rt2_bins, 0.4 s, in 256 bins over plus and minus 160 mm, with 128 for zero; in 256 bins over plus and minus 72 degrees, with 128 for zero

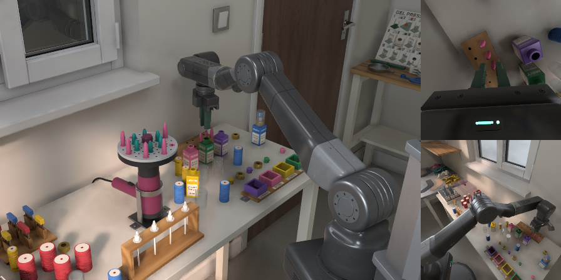R 792 173 88, 0 0 -100, -97 -24 0, 20. Base. Camera -715 583 831, 85 -24 -46, -26 -96 2

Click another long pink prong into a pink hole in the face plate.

0 133 123 90 128 128 128 209 128 128 128
